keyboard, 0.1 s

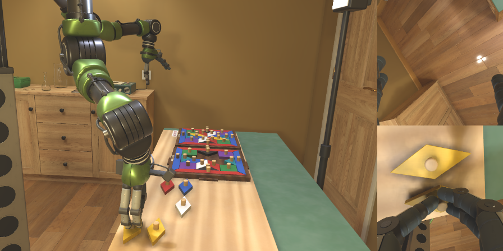R -103 385 632, -2 99 -10, -16 -10 -98, 2, tips 0 -10 145, 12 5 145, -12 13 147. L -152 171 1658, 33 88 34, -62 48 -63, 126, tips 0 75 145, 12 -74 147, -12 -74 147. Base. Camera 427, 1 25 97, 100 -4 0

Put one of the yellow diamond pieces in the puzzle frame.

R> x2 thumb 0 -1 1
